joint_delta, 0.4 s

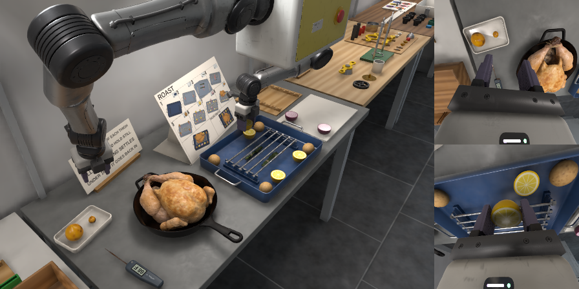R joints 12 31 -74 112 20 -85 72, 215 -96 102, 0 0 -100, 3 -100 0, 50. L joints 19 95 -77 112 48 -19 34, 266 533 230, 30 -6 -95, -22 -98 -1, 50. Torso joints 583. Base. Camera -490 858 875, 54 -60 -60, -74 -67 0

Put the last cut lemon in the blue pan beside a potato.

R520357481389478472515499 L500501500501500500500500 B500500500
